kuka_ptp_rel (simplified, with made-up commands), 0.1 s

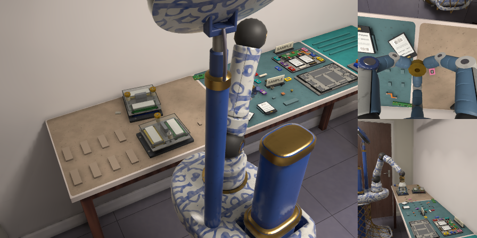R joints 66 20 20 114 -10 46 -98, 326 -309 119, 1 -1 -100, 53 85 -1, 24, tips 0 -20 131, 17 10 132, -18 10 132. Torso joints 550. Base. Camera -546 564 1046, 65 -41 -64, -56 -83 -4

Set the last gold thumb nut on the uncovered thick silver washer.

PTP_REL {A1 -1.39, A2 -2.50, A3 1.83, A4 3.20, A5 0.47, A6 -0.76, A7 -1.33}
GRIP(9.2)
